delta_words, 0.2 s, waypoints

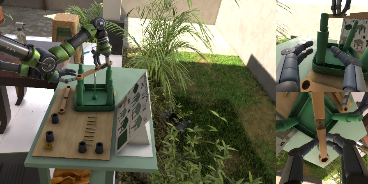R -140 721 1305, -15 98 11, -78 -18 59, 15, tips 0 -15 143, 12 17 146, -12 17 146. L -302 824 1335, 97 0 24, 24 1 -97, 47, tips 0 32 145, 12 -31 147, -12 -31 147. Base. Camera 950, 6 56 83, 99 -10 0

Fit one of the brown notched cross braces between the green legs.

R down 2 tipaway 2 tipleft 2 close 15t500525487i500476489m500476489 L right 0 open 1t500500500i500500500m500500500 B500500500
